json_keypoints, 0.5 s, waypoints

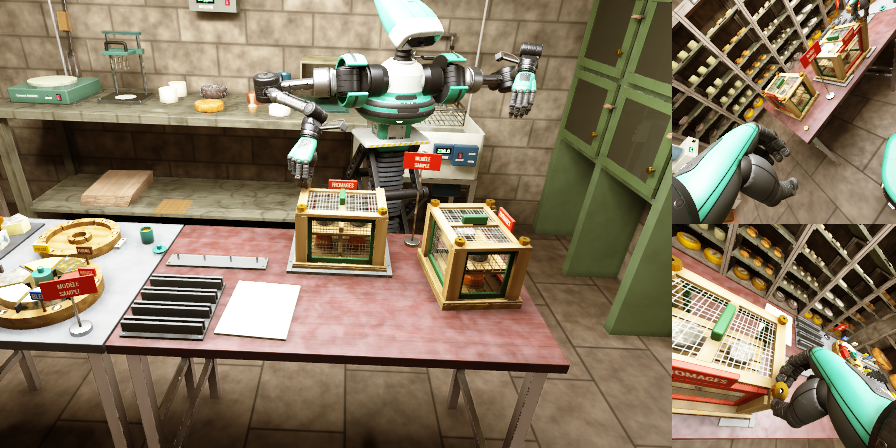R 382 -456 206, 1 0 -100, 80 -60 0, 22, tips 15 28 124, 24 65 125, 6 65 125, -10 40 66, -21 39 59. L 323 306 384, 0 0 -100, -79 61 0, 32, tips 15 -24 124, 21 -70 125, 4 -70 125, -13 -71 122, -28 -73 109. Base. Camera 1677 -761 766, -84 27 -47, 28 96 3
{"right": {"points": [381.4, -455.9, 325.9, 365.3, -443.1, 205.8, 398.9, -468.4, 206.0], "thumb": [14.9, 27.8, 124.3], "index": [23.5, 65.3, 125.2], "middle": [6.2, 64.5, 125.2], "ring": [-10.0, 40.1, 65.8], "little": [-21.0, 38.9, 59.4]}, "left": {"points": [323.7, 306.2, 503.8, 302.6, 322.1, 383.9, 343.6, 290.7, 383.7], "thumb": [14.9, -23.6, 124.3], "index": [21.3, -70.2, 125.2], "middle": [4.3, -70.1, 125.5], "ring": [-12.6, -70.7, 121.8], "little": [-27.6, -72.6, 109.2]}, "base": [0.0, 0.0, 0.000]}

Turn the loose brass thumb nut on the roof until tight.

{"right": {"points": [382.0, -455.2, 324.9, 373.2, -447.9, 204.9, 392.0, -462.1, 204.9], "thumb": [17.7, 55.0, 113.7], "index": [21.3, 51.4, 121.0], "middle": [5.3, 54.2, 120.3], "ring": [-10.0, 40.3, 60.4], "little": [-20.0, 40.0, 54.5]}, "left": {"points": [323.7, 306.3, 504.0, 302.7, 322.7, 384.1, 343.2, 290.7, 383.8], "thumb": [14.7, -22.7, 124.3], "index": [21.3, -71.0, 125.0], "middle": [4.3, -70.2, 125.5], "ring": [-12.6, -70.5, 121.7], "little": [-27.8, -72.0, 109.2]}, "base": [0.2, 0.1, 0.001]}
